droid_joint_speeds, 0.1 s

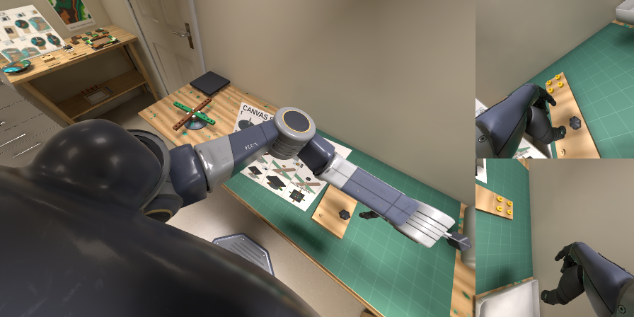R joints 64 82 -50 54 80 -79 -67, 584 -539 332, 27 -30 -92, 75 66 0, 47, tips 15 5 124, 14 89 125, 6 44 74, -10 40 66, -21 39 59. L joints -29 81 -97 58 48 -82 96, 452 -229 143, 0 0 -100, -100 -3 0, 30, tips 15 -16 124, 15 -78 126, 6 -43 74, -10 -40 66, -22 -39 59. Torso joints 628. Base. Head 34 57. Camera 92 36 675, 44 30 -84, 56 -83 0

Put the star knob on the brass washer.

[-0.01, 0.03, 0.01, -0.01, 0.01, -0.01, 0.01, 0.51, 0.000, 0.000, 0.000, 0.000, 0.000, 0.000, 0.000, 0.000, 0.000, 0.000, 0.000, 0.000, 0.000, 0.000, 0.000, -0.13, -0.28, -0.24, -0.30, -0.09, 0.36, 0.16, 0.69, 0.000, 0.000, 0.000, 0.000, 0.000, 0.000, 0.000, 0.000, 0.000, 0.000, 0.000, 0.000, 0.000, 0.000, 0.000, -0.011, 0.000, 0.000, 0.00, 0.00, 0.00]
